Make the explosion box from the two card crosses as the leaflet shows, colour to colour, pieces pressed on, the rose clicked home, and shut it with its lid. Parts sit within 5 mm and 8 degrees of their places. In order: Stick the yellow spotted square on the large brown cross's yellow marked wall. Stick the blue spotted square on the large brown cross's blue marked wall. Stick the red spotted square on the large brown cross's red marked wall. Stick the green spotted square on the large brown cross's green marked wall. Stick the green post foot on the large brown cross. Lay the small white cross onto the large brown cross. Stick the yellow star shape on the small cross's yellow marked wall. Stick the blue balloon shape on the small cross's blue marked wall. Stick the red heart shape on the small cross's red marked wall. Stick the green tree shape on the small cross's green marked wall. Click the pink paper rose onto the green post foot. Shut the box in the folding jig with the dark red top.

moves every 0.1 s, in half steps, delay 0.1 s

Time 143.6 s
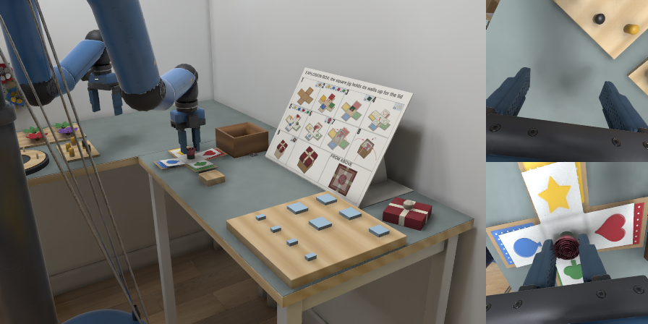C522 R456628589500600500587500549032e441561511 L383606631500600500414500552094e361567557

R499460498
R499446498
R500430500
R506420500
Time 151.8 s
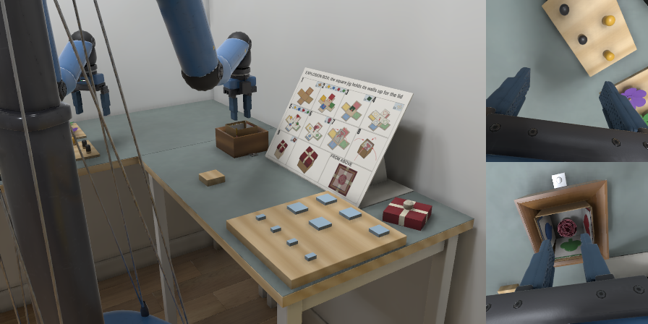C522 R495609612500600500588500548037e473555535 L371606628500600500404500529094e369567551

R530502452500480500500
R544506425500470500500
R554506408500462500500
R560506399500458500500
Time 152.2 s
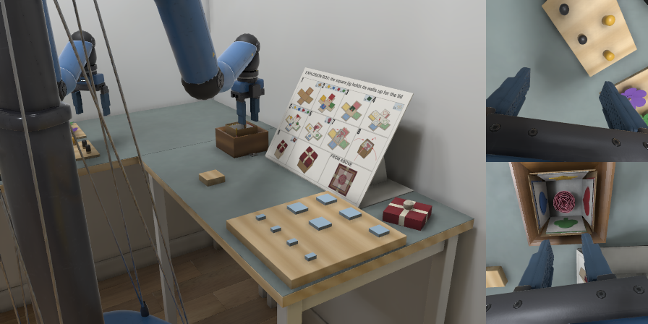C522 R503610600500600500578500563047e474559528 L371606628500600500404500529094e369567551

R560506399500458500500
R560506399497458499500
R560506399497458499500
R560506399498460501500
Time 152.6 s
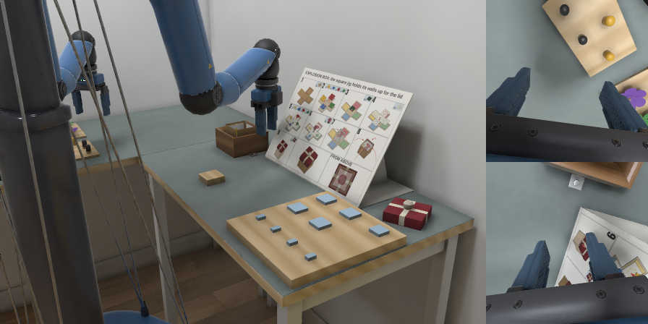C522 R515611580499600500557500582050e474564513 L371606628500600500404500529094e369567551

R561508399500460500500
R561508399499458498500
R560506399497458499500
R561506399497458499500
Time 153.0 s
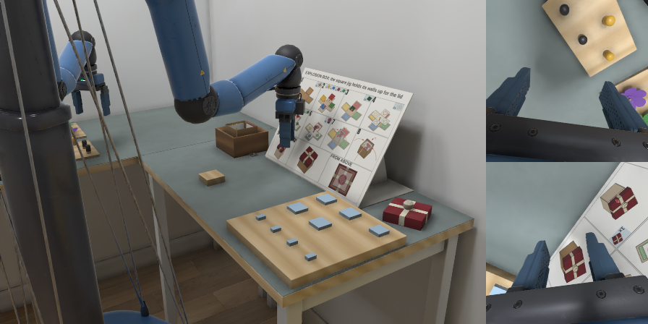C522 R528612558499600501528500596050e472566503 L371606628500600500404500529094e369567551

R561506399499460498500
R561506399499460498500
R561506399497458499500
R561506399497458499500
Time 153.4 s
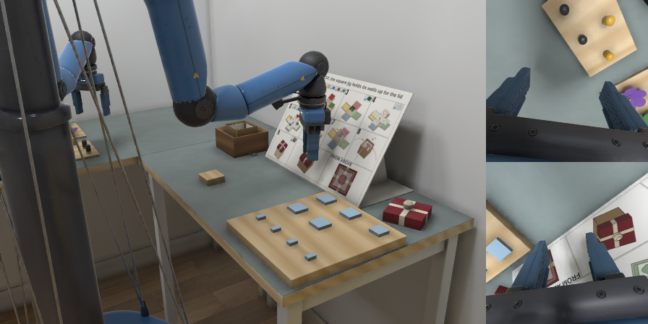C522 R542614533499600500493500600050e472567498 L371606628500600500404500529094e369567551

R562506401499460498500
R562506401499458498500
R561506399497458499500
R564506400497460499500
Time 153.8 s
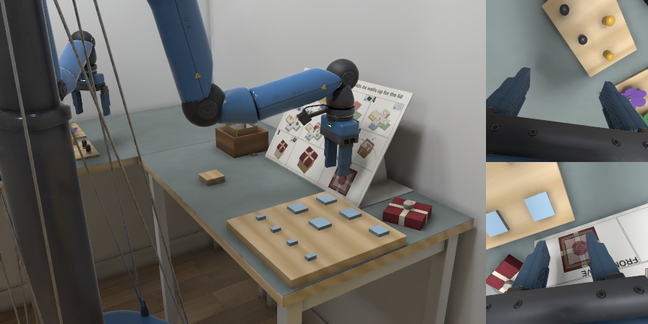C522 R556615511500600500461499592050e477566496 L371606628500600500404500529094e369567551

R567506403497460499500
R579504417497458499500
R593504436499458498500
R603504462499460498500
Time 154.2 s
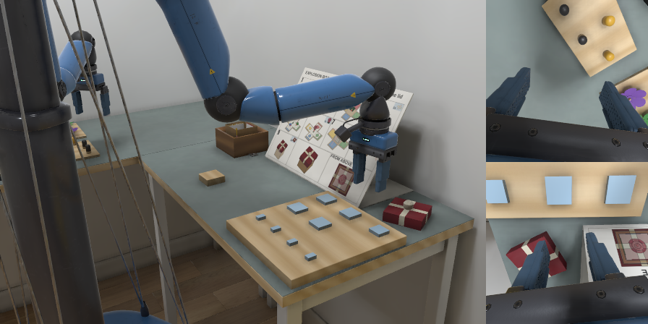C522 R571617491500600500434500576050e489563492 L371606628500600500404500529094e369567551

R600504487497466499500
R574508497497476499500
R543514500500486500500
R518510502
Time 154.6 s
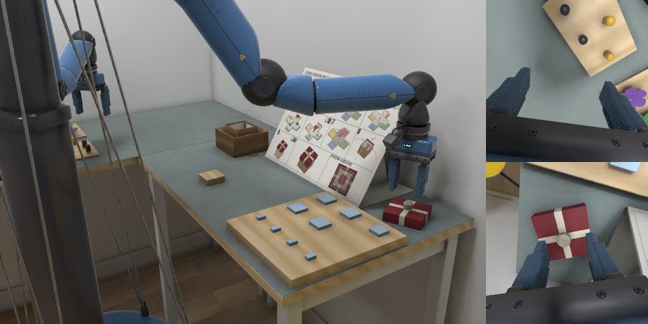C522 R589619487499600499419500559050e509554490 L372606628500600500404500529094e369567551

R505500502499498498500
hold
hold
R503522501500500500480
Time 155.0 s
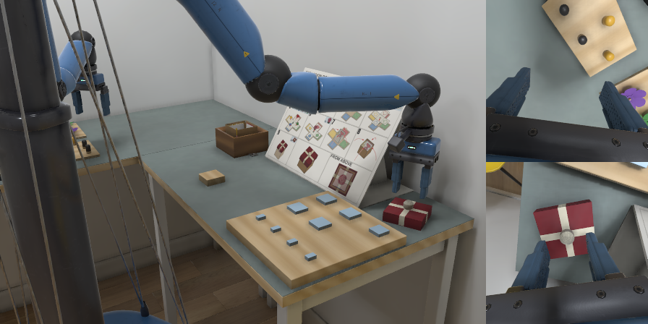C522 R590620488500600499418500557050e511552491 L371606628500600500404500529094e369567551

R503544501
R500542500
R500530500
R500514500
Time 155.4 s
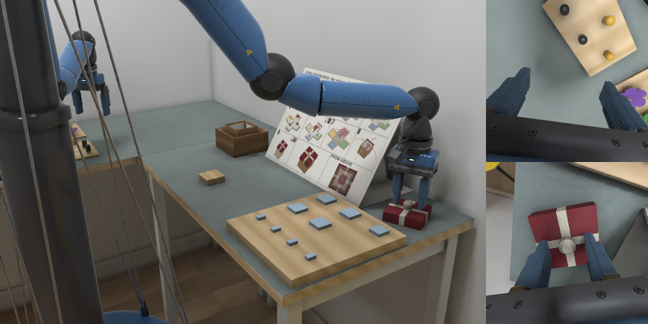C522 R591627488500600499418500557046e513551491 L372606628500600500404500529094e369567551

R498502501
hold
R500500500
hold
hold
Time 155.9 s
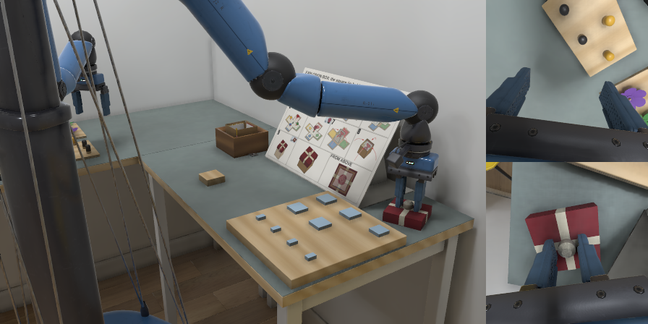C522 R591629488500600499418500557030e513551491 L371606628500600500404500529094e369567551

hold
R500500500500500500495
hold
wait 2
R500498500500500500495
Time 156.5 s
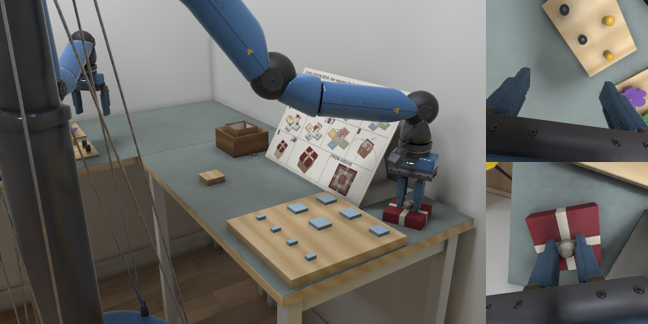C522 R591629488500600499418500557025e513551491 L371606628500600500404500529094e369567551

hold
R497500499500500500495
hold
R500500500500500500495
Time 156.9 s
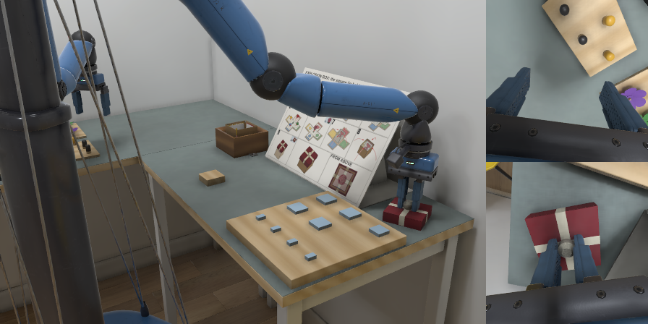C522 R591629488500600499418500557021e513551491 L371606628500600500404500529094e369567551

hold
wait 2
R500472500
R497440499
R493412498
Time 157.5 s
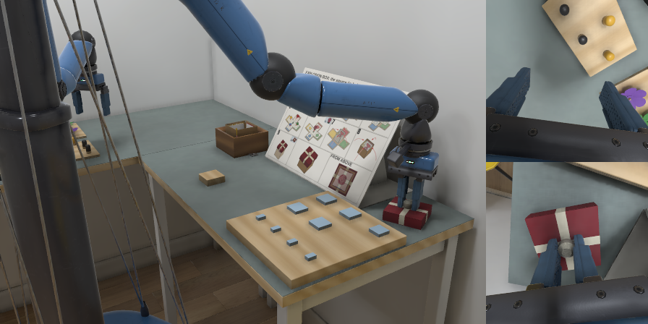C522 R591626488500600499418500557021e513551491 L372606628500600500404500529094e369567551

R481400495500504500500
R446420487500506500500
R411450477501508502500
R393478473501508502500
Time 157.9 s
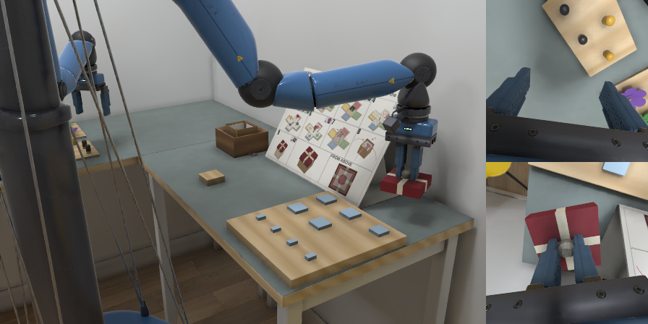C522 R585608487501600499419501559021e505556490 L372606628500600500404500529094e369567551

R385494474501508502500
R382500484501508502500
R387502503499508503500
R403502542499508503500
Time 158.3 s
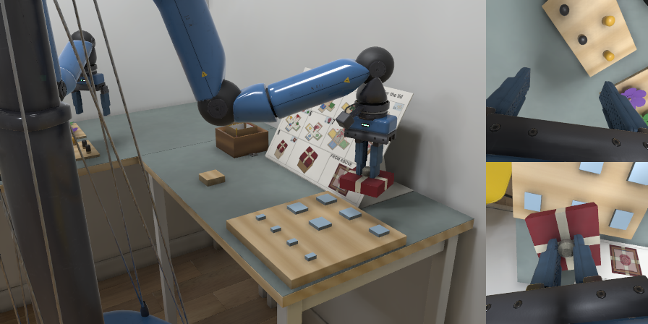C522 R561604482501600500423501564021e483565490 L371606628500600500404500529094e369567551

R418502577501508502500
R430502596501508502500
R439502603501508502500
R442500604501508502500
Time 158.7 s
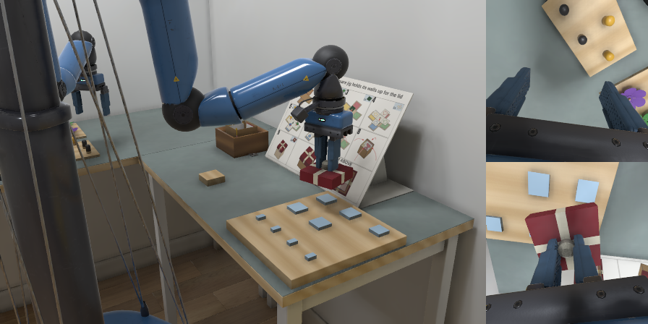C522 R542605496500600499427501569021e465567492 L371606628500600500404500529094e369567551

R442500604503508501500
R442502604503508501500
R442500604502508499500
R442500604503508501500
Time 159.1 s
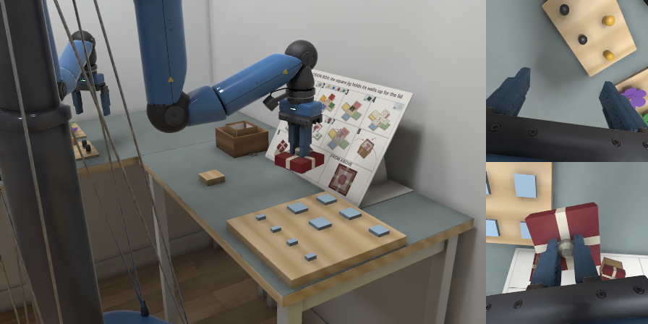C522 R530605519500600499432501573021e458567491 L371606628500600500404500529094e369567551

R443500606503508501500
R443502606501508502500
R442502604501508502500
R442500604503508501500
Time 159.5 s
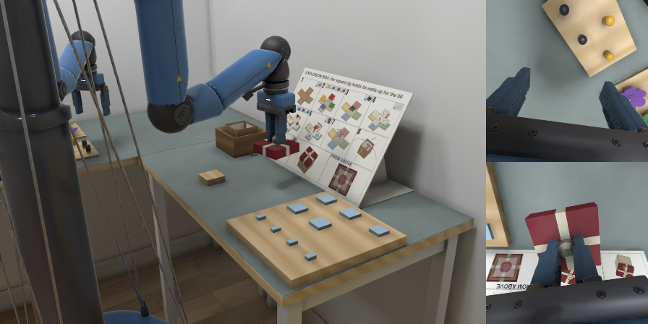C522 R517605542501600499436502577021e460567491 L371606628500600500404500529094e369567551

R443500606503508501500
R443500606503508501500
R443500606501508502500
R443500606501508502500
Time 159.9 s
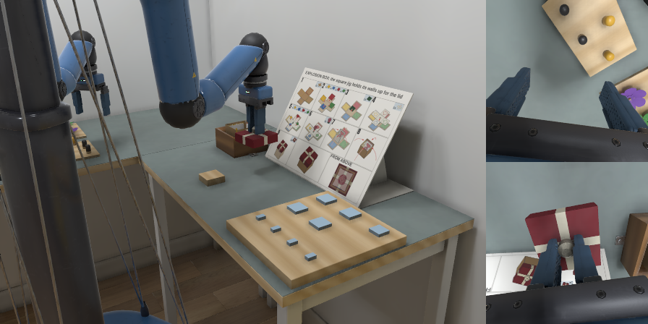C522 R505605564501600499441501581021e465567499 L371606628500600500404500529094e369567551

R445498607503508501500
R459498610503508501500
R476500615501508502500
R497500613500508500500
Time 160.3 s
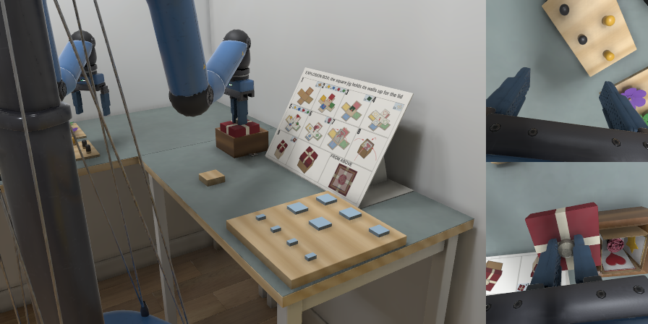C522 R494605588500600499446501584021e469564515 L371606628500600500404500529094e369567551

R512498603502506499500
R515500576503504501500
R511502549503504501500
R505500524
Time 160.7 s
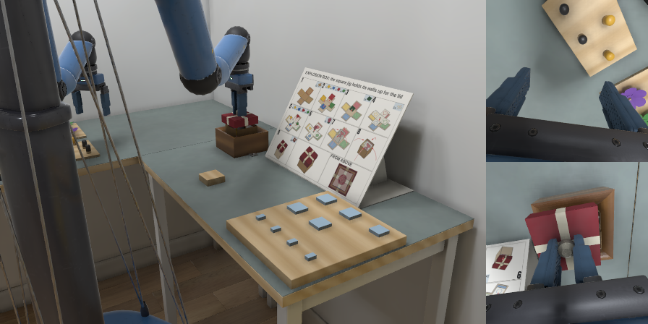C522 R495605609500600499450501587021e473556533 L371606628500600500404500529094e369567551

R500498506
hold
hold
R503514501
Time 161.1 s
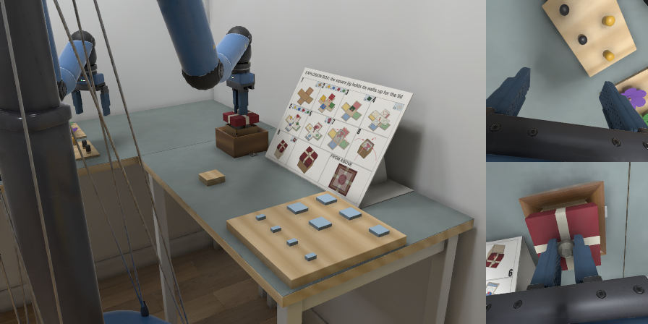C522 R496605612500600500451500587021e474555536 L371606628500600500404500529094e369567551

R503526501500498500500
R500532500
R500532500
R500526500
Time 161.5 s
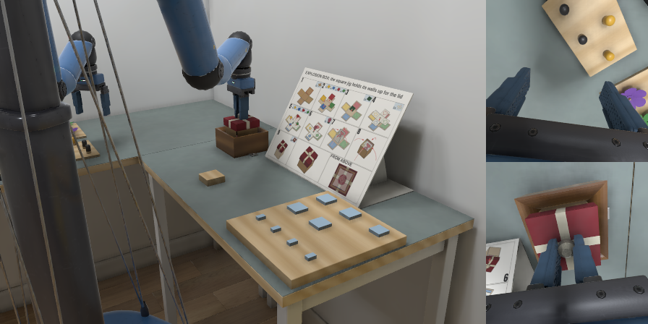C522 R496610612500600500451500587021e474555536 L371606628500600500404500529094e369567551

R500516500
R500510500
R500506500
hold
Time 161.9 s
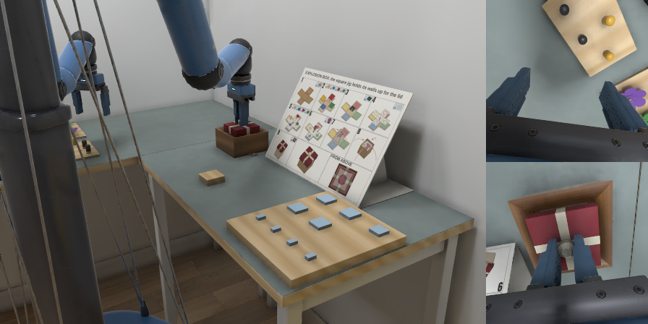C522 R496614612500600500451500587021e474555536 L371606628500600500404500529094e369567551

hold
R500506500500500500529
hold
hold
hold
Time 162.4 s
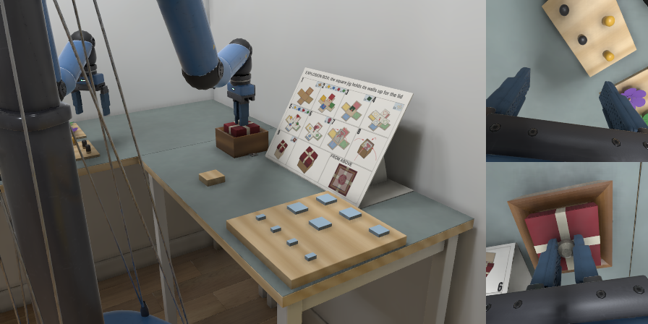C522 R496614612500600500451500587021e474555536 L371606628500600500404500529094e369567551

hold
hold
R499500498
R499484498
